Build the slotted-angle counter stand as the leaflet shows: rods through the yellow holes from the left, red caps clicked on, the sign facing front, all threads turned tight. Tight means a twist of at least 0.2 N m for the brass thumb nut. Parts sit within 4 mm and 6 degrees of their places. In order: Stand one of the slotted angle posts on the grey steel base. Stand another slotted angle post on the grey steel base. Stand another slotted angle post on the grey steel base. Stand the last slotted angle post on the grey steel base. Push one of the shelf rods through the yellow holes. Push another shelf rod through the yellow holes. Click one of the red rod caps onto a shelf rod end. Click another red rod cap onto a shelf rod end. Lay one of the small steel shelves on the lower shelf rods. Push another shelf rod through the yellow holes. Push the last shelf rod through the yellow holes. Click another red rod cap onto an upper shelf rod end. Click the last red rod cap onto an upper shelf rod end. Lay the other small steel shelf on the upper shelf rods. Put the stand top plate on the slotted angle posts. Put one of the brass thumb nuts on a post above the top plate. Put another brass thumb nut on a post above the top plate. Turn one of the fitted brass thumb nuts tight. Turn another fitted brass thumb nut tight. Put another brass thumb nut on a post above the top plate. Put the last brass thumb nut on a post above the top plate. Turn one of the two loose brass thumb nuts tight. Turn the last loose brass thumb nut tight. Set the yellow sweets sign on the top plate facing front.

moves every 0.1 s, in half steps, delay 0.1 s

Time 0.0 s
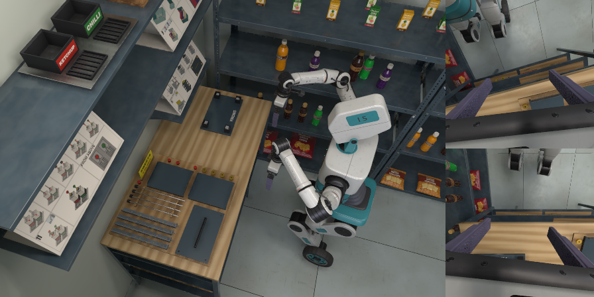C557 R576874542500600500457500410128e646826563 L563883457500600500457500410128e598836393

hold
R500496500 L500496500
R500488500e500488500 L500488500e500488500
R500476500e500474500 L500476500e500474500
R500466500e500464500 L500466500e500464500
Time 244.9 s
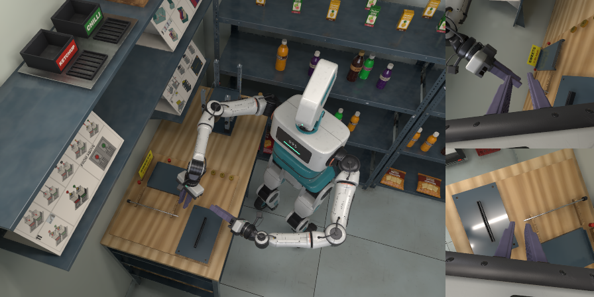C557 R453893425470593480436496577022e491826512 L491881418422511561538587533034e618864377

R463530514488534497500
R463530514488534499500
R463528512486534499500
R463530512486534499500
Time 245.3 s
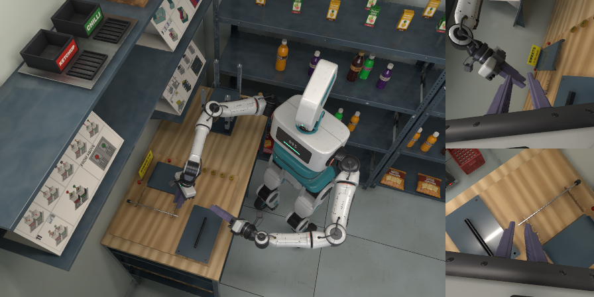C557 R445899428466592480459505591022e489829514 L491881418422511561538587533034e618864377

R463530514488536499500
R463528514488536497500
R463530514486534497500
R463532516486534499500
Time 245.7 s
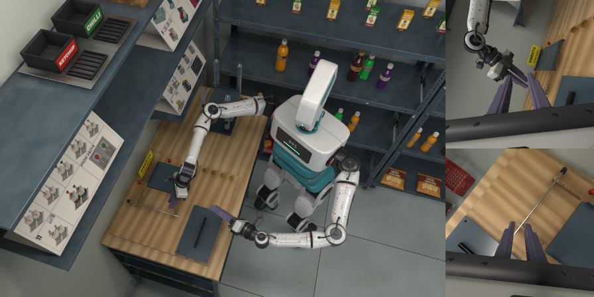C557 R437906431462590480486515598022e488833514 L491881418422511561538587533034e618864377

R463530516488534499500
R463530514488536499500
R465530512488536499500
R465528512488532499500
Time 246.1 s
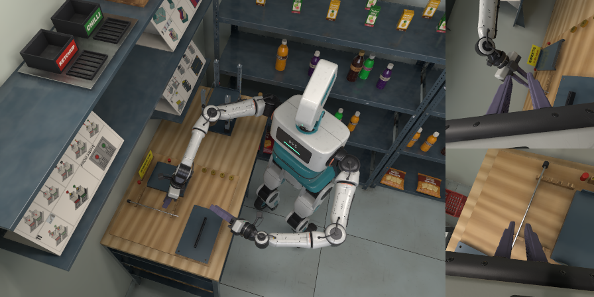C557 R429913435458589483513525596022e488838513 L491881418422511561538587533034e618864377

R473520511490524499500
R483514508494516499500
R492506503498508500500
hold
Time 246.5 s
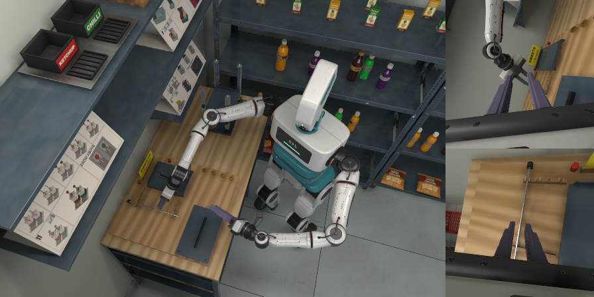C557 R423917437456588484529531591022e488841512 L491881418422511561538587533034e618864377

hold
hold
R488522499
R476544497
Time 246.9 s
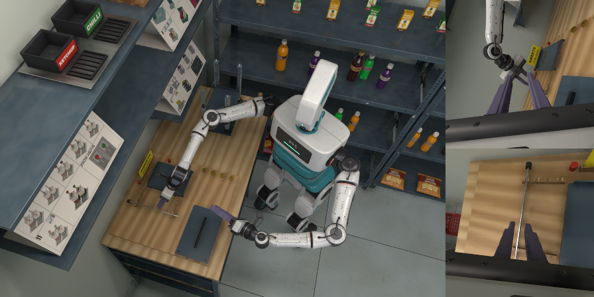C557 R423918437456588484529531591022e488842511 L491881418422511561538587533034e618864377

R475550495500502500500
R479540494
R481532496
R483526496
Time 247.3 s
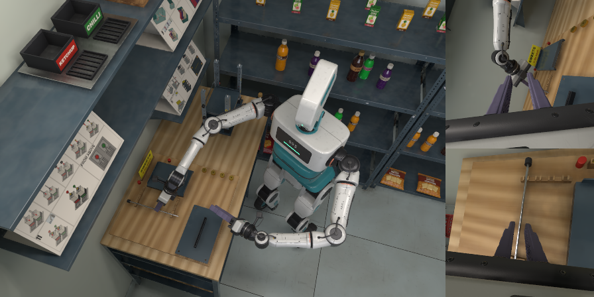C557 R418928436456588485530530591022e491851504 L491881418422511561538587533034e618864377

R492516497
R498506500
hold
R500500500500500500478
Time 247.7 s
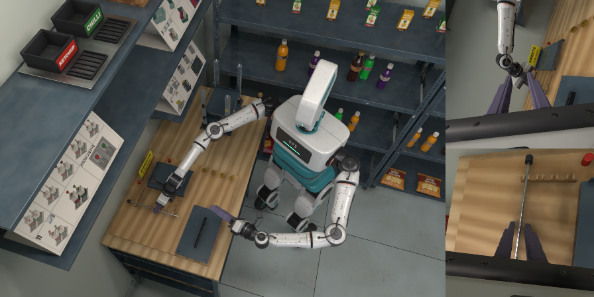C557 R416931435456588485530531590022e492853503 L491881418422511561538587533034e618864377

hold
hold
hold
hold
hold
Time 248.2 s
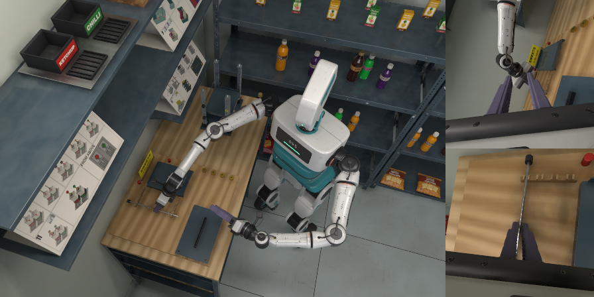C557 R416931435456588485530530590005e492853502 L491881418422511561538587533034e618864377

hold
hold
R500466500
R502434502500498500500
R519426508500488500500
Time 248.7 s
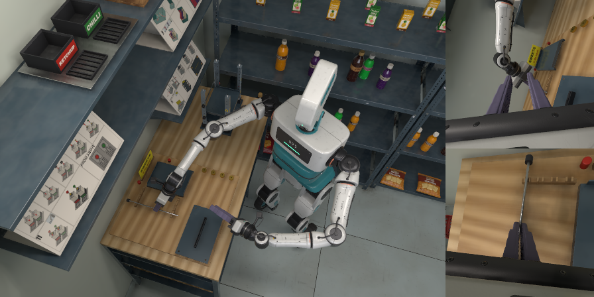C557 R417923435456588484529531591005e491848505 L491881417422511561538587533034e618864377

R540438516502476498500
R553452523504470496500
R561464524504466496500e484454578
R565468523502464496500
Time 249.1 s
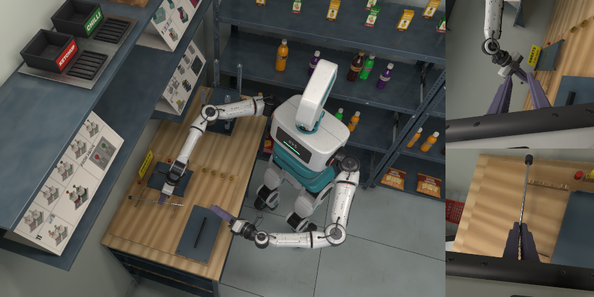C557 R427912440461589477509529595005e485837522 L491881418422511561538587533034e618864377

R567468525504462496500
R565468525504462496500
R565468523504464496500
R565468525504464496500
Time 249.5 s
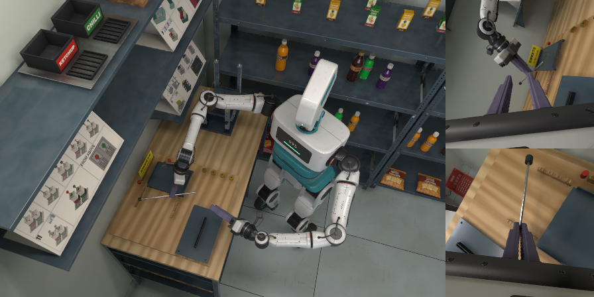C557 R442905445471590469483527595005e484832537 L491881418422511561538587533034e618864377

R565468525504464498500
R565468525504464498500
R565468525504462496500
R565468525504462496500
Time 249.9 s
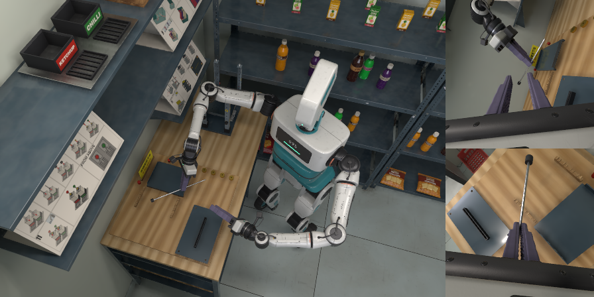C557 R456898451481592464458525587005e485830548 L491881418422511561538587533034e618864377

R565468525502464496500e508490537
R565466527502464496500
R565468527504462496500
R565468527504462498500
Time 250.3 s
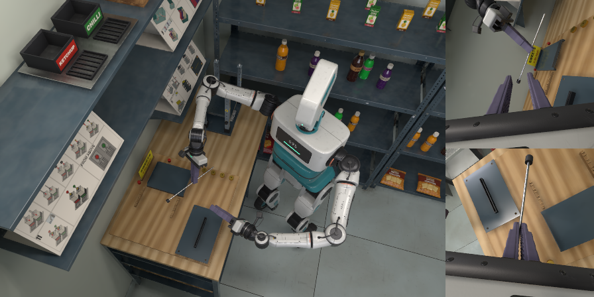C557 R471891457494593462435525572005e487829556 L491881418422511561538587533034e618864377

R565468527504464498500
R565468527504464496500
R561468526504464496500
R546474521502472498500
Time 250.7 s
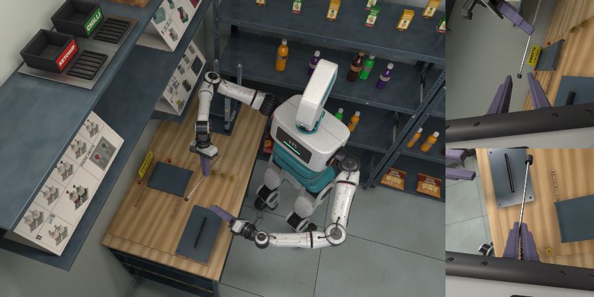C557 R485883463506593465418525552005e488829561 L491881418422511561538587533034e618864377

R532484513502484498500
R515492506502492498500
hold
R500500500
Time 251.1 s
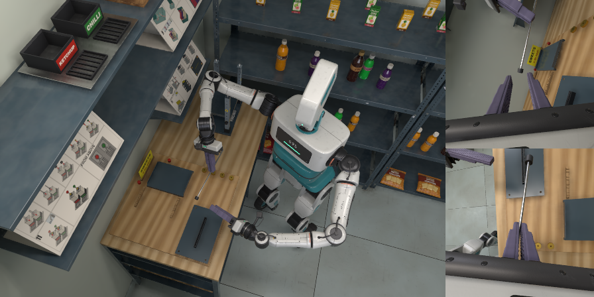C557 R489881465510594466415525546005e489828562 L491881418422511561538587533034e618864377

hold
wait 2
B500500496
B500500486
B500500472
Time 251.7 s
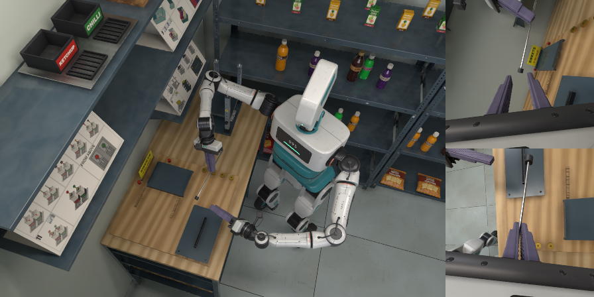C557 R489881466509594466415525547005e490828564 L490881419422511562538587532034e616864377

R498500502498500500500 L498500504 B500500458
B500500446
B500500437
R500500502 L498500502 B500500432
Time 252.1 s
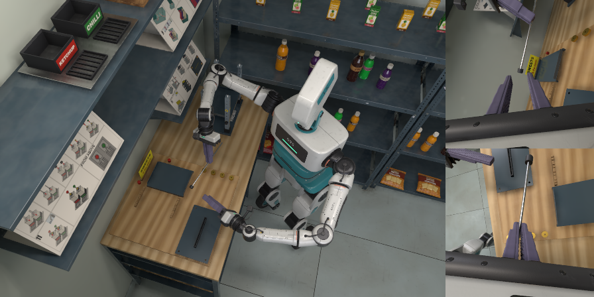C557 R485881484504594465423525558005e501829583 L479881437432511573542587527034e596864378

B500500430
B500500431
B500500436
B500500444
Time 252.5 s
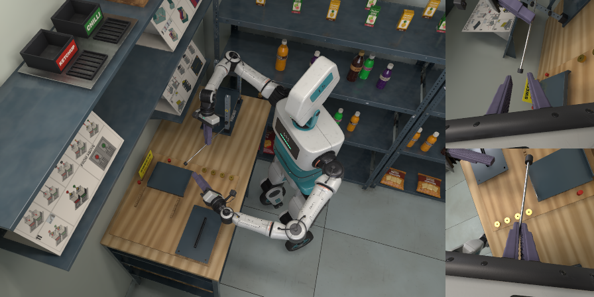C557 R484881511497593464437526573005e521829604 L468881467449511585547587517034e569864384

B500500455
R500498498 L502500498 B500500468
L502500496 B500500482
hold
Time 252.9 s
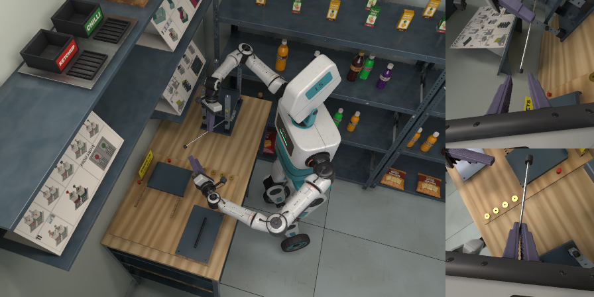C557 R486881527492593465447526581005e532829613 L465881485460511591549587511034e557864389

R500500496 L500500496
hold
hold
hold
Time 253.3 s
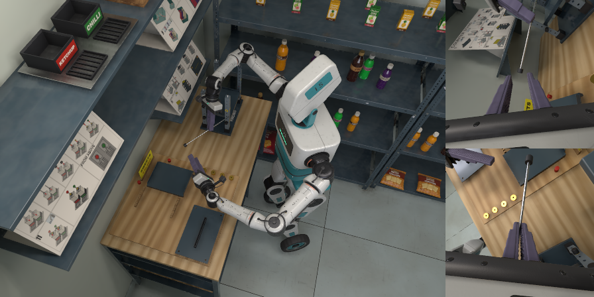C557 R486881527492594466447525581005e531828613 L465881485460511591549587511034e558864389

R508500501498486502500 L518500500501514506503
R516502500499472506500 L536500498501526514500
R518504502497470508500 L542500496500530516500
R516504502497470506500 L544500495500530516500
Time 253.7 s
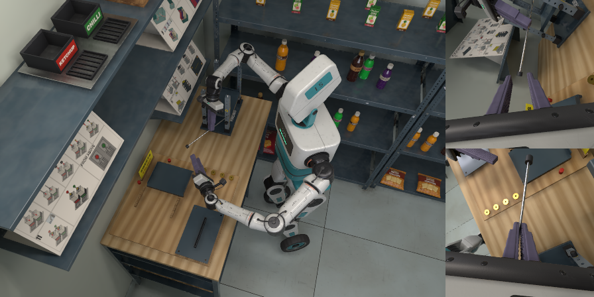C557 R488882527494593464436524573005e533830614 L470881484472508596544590505034e557866390

R516502502497468506500 L544498495502530516500
R518502502499468506500 L544502495501532514500e488514521
R518504502499470506500 L544502495501532514500e485514526
R518504502497470506500 L542502496499530514500e483510526
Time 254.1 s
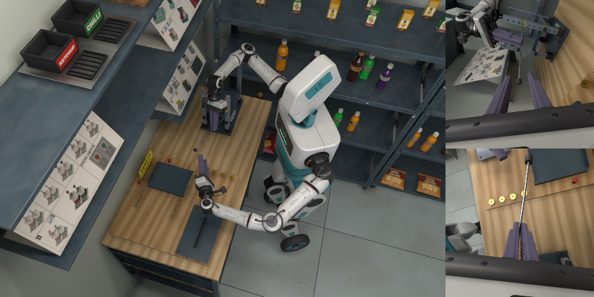C557 R492882527498592461419521554005e534832616 L479881483494506600533594497037e554869394

R518502502497468506500 L532500495499524512500e486506522
R516502502497470506500 L522500498501516508500e492510517
R512502503498478504500 L512502499e497506506
R510502501498484502500 L504502500
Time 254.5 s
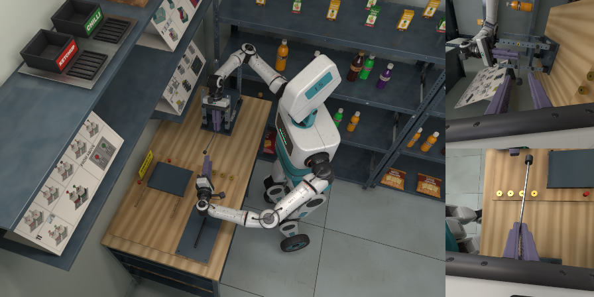C557 R496883528503591459408518534005e535834617 L486882482509505599525597493037e553871398

hold
hold
R500498502500500500500
hold
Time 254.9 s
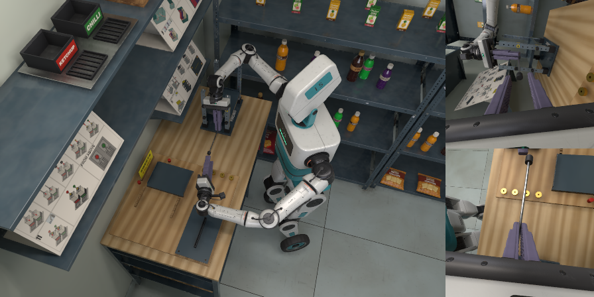C557 R497883528505591459406518529005e535834617 L486882482509505599525597493037e553870397

L500500502
R506500501 L501500514
R513498505 L503500526
R511498509 L505500530
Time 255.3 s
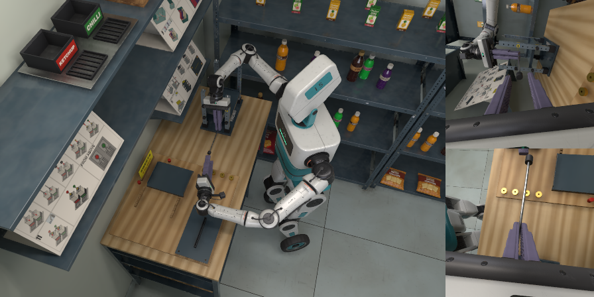C557 R498883528505591459406518529005e536834618 L486882484509505599525597493037e552871398

R505498514 L505500530
R503500514 L505500530498502500500
R505500512 L503500530e497514514
R503500508 L503500530
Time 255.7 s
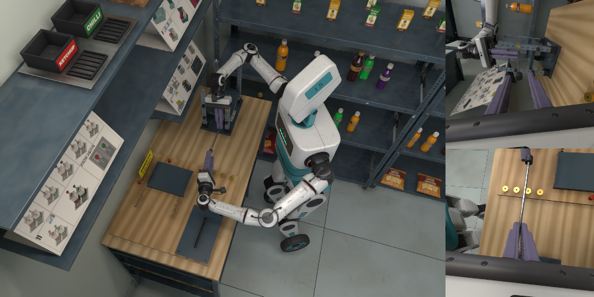C557 R499883531505591459406518529005e538835620 L487882491510506599525597491037e551873400

R500500504 L505502526
L502500516
R500500500
L500500500
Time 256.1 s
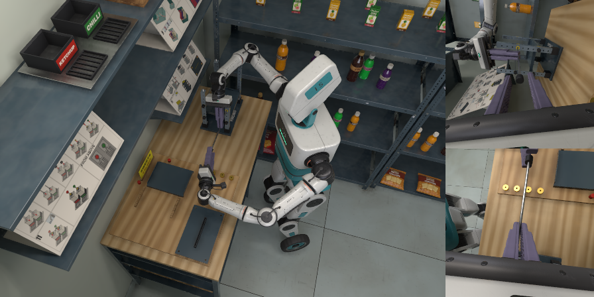C557 R499883532505591459406518529005e538835620 L488882495510506599525597491037e551874402

L500500500500500500463
hold
L500500500
hold
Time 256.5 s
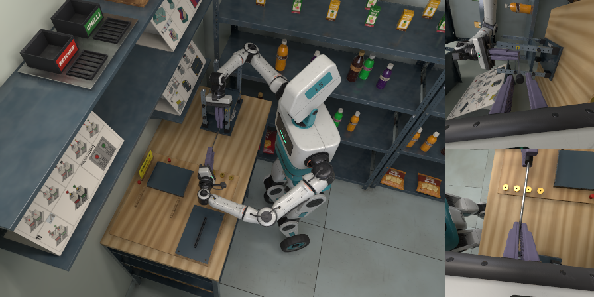C557 R499883532505591459406518529005e538835620 L488882495510506599525596491017e551874402

hold
hold
hold
hold
R500500500500500500517
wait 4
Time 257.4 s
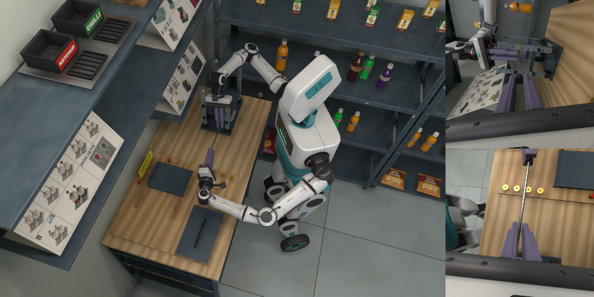C557 R499883532505591459406518529022e538835620 L488882495510506599525596491017e551874401

hold
R499478510 L503500510
R499440526502500500500 L509500529
R500414536506498499500 L517502546
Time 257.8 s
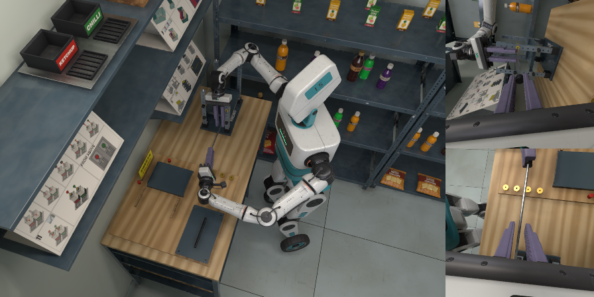C557 R499877535505591460406518529022e539834621 L489882498510506599525596491017e551874402

R502408538514498497500e492456483 L520502554
R506410536519496494500 L521502562
R510412537525494493500 L522502572
R512426541529494493500 L525500580500500500500
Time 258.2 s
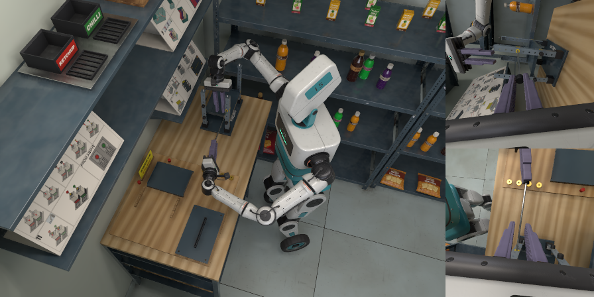C557 R500857543509596472406517529022e536824615 L493882512510506599525597492017e550877405

R513446543533494490500 L525500582e489504525
R512464541535494490500e498436462 L525500582e485500530
R512474539535494490500e524412465 L525500580
R512478537529496493500e535412468 L525500580
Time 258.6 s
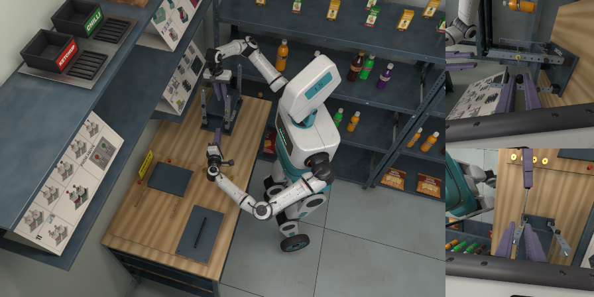C557 R503847552517599497406517528022e536810607 L499882531510506599525596492017e547877412

R507484529522498496500e532436475 L525500582
R504490520514498497500e520462482 L525500584
Re509484491 L525500584
L519500566
